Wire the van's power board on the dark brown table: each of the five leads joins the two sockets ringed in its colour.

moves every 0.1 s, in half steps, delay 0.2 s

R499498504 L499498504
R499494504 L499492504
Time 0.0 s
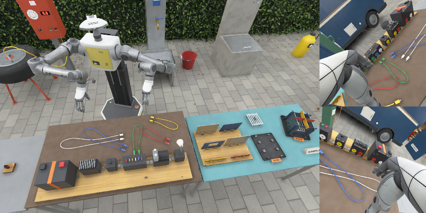C552 R361757452500600500480500402104t509490633i525612635m507613635r489613631e280700498 L477749465500600500520500598104t509510633i525388635m506387635r489387631e520746554

R499484502e503488499 L499482502e499484497
R497468501e503472499 L497468501e499468497
R499454504e503458499 L497454503e501456498
R498446506e502454501 L498446506e501450496
R499446504e503456499 L499446504e502452494
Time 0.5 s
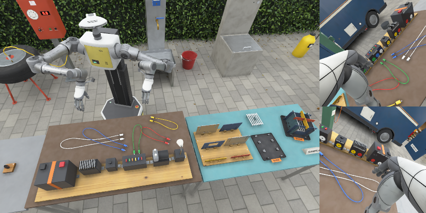C552 R361753452500600500480500402104t509490633i525612635m507613635r489613631e281696498 L477745465500600500520500598104t509510633i525388635m506387635r489387631e520743554

R497458501e503462499 L499456504e500460496
R497462501e503464499 L499460502e499462497
R499458502e503462499 L499458502e501458498
R499460504e503464499 L497460503e501460498
R499462504e503466499 L497462503e500462500
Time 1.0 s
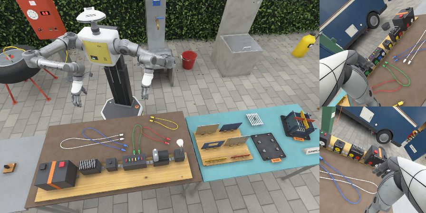C552 R361740452500600500480500402104t509490633i525612635m507613635r489613631e280684498 L477732465500600500520500598104t509510633i525388635m506387635r489387631e520731553

R497460503e503464499 L499460504e499460497
R499460504e503464499 L499460504e499462497
R499462504e503466499 L499462504e498462499
R499472504e503470497 L499470504e499466502
R497486503e503482497 L499484504e499480502
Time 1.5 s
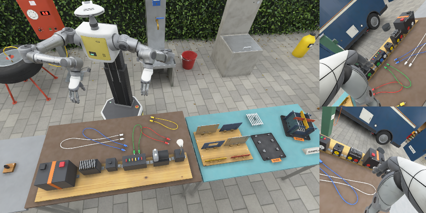C552 R361730452500600500480500402104t509490633i525612635m507613635r489613631e280674498 L477722465500600500520500598104t509510633i525388635m506387635r489387631e520721553

L497494503
R499498502
hold
hold
L499496504
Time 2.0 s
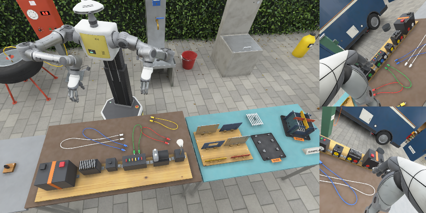C552 R361727452500600500480500402104t509490633i525612635m507613635r489613631e280670498 L477720465500600500520500598104t509510633i525388635m506387635r489387631e520716554

B501503501
B503509504
B507517508
B510525512
B512533515
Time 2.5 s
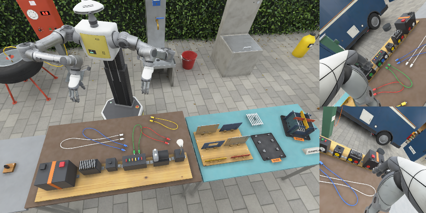C552 R363727451500600500481500402104t509490633i525612635m507613635r489613631e283670496 L479719465500600500519500598104t509510633i525388635m506387635r489387631e522716554

B514540518
B516545521
B518550523
B520554525
B521558526
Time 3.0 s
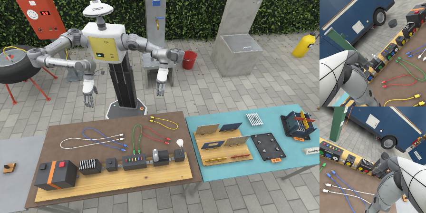C552 R393727440500600500488500401104t509490633i525612635m507613635r489613631e306670481 L508719461500600500512500599104t509510633i525388635m506387635r489387631e541716553

B521560527
B521561528
B522561529
B522560528
B521559527
